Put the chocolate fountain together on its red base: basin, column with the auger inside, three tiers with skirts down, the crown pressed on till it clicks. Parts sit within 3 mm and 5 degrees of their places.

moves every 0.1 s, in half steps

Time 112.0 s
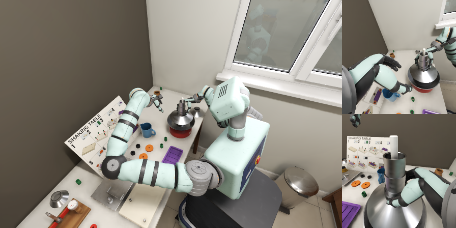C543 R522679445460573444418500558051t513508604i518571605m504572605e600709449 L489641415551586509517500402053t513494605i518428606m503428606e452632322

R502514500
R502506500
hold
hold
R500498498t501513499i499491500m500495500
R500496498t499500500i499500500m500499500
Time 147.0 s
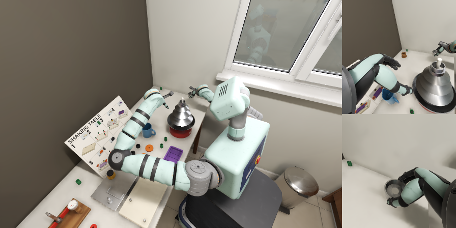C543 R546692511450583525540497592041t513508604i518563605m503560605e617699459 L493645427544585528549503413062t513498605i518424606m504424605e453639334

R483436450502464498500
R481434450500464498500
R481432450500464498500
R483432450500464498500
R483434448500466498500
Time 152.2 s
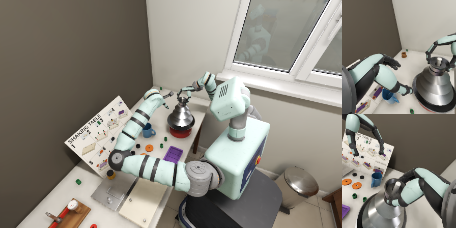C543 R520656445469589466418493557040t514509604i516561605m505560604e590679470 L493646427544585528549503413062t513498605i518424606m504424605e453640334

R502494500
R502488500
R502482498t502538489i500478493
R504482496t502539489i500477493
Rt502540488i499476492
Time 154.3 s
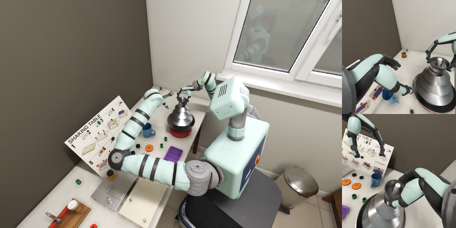C543 R520654445469589467418493557045t513506604i516565605m503562605e590677470 L493646427544585528549503413062t513498605i518424606m504424605e453639334

Rt501499500i499501500m500502500
Rt501497500i500504500m500506500
Rt501493500i501511500m500512500
Rt500489499i502519499m500517500
R504496498t500489500i502517499m501517500
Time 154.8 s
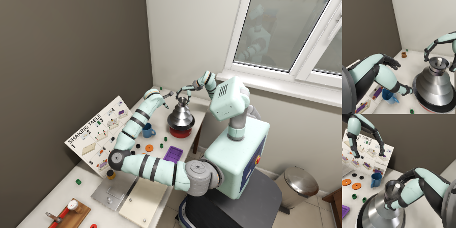C543 R520654445469589467418493557068t513497604i516579605m503577605e590677471 L493646427544585528549503413062t513498605i518424606m504424605e453639334

R508484502t500494500i501510500
R512468508i501502500
R516456514t500501500e504468512
R518446516e504460514
R520432518e508444518
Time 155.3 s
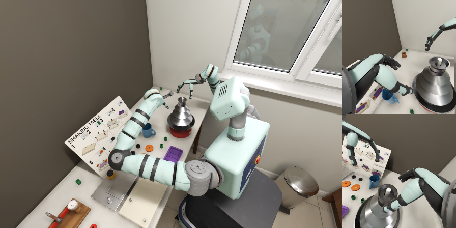C543 R524644449469589467418493557078t513494604i518584605m504585605e592668474 L493646427544585528549503413062t513498605i518424606m504424605e453640334

R524422522e514434518
R533420533e522436514
R543422543e532446513
R549438549e536462509
R549460549
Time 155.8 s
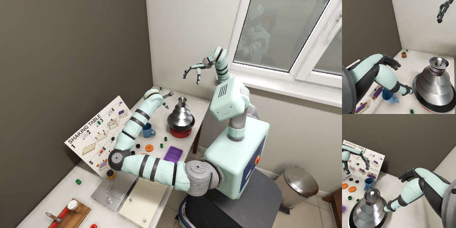C543 R535625460469589467418493557078t513494604i518584605m504585605e600652478 L493646427544585528549503413062t513498605i518424606m504424605e453640334

R537484539
R526498524e530502500
R512500510e522502500
R504498500
hold
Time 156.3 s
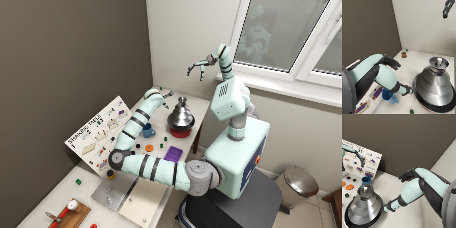C543 R539624465469589467418493557078t513494604i518584605m504585605e607651478 L493646427544585528549503413062t513498605i518424606m504424605e453640334

hold
hold
hold
hold
hold
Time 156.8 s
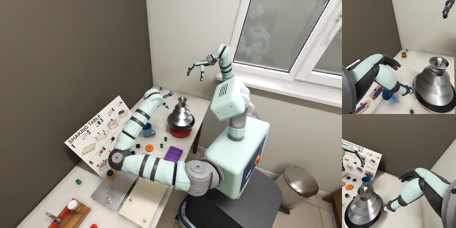C543 R539625465469589467418493557078t513494604i518584605m504585605e607651478 L493646427544585528549503413062t513498605i518424606m504424605e453639334

hold
hold
hold
hold
hold
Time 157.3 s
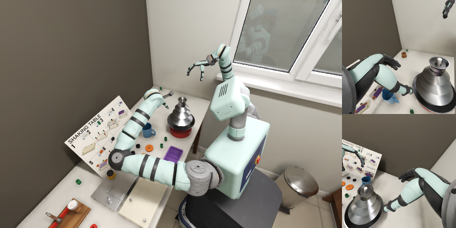C543 R539625465469589467418493557078t513494604i518584605m504585605e607651478 L493646427544585528549503413062t513498605i518424606m504424605e453639334

done
